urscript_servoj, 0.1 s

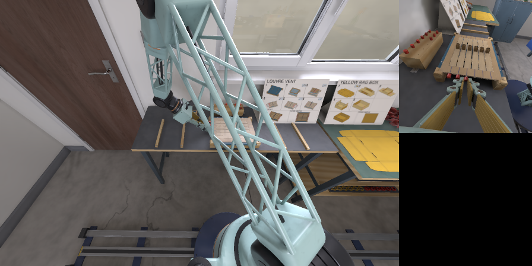R joints -33 49 108 -44 60 158, 656 163 47, 0 -71 -70, -100 0 0, 11. Torso joints 13. Base. Head 0 50. Camera 57 210 707, 64 0 -77, 0 -100 0
servoj([-0.5729, 0.8575, 1.8875, -0.7624, 1.0450, 2.7614])
rq_move(240)
set_torso([0.013])
set_base([0.000, 0.000, 0.0000])
set_head([0.0002, 0.8771])

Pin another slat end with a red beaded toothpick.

servoj([-0.5692, 0.8553, 1.8948, -0.7673, 1.0405, 2.7645])
rq_move(255)
set_base([0.000, 0.000, -0.0003])
